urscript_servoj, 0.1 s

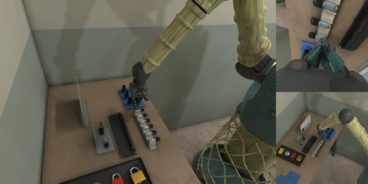R joints 143 6 -23 113 3 -30 82, 627 -484 61, -5 -13 -99, 96 -28 -1, 0. Torso joints 543. Base. Camera 1059 39 676, -51 -60 -61, -80 59 9
servoj([2.4936, 0.1036, -0.4068, 1.9756, 0.0478, -0.5204, 1.4306])
rq_move(255)
set_torso([0.543])
set_base([0.000, 0.000, 0.0000])

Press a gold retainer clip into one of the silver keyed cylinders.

servoj([2.4873, 0.1049, -0.4048, 1.9754, 0.0494, -0.5140, 1.4307])
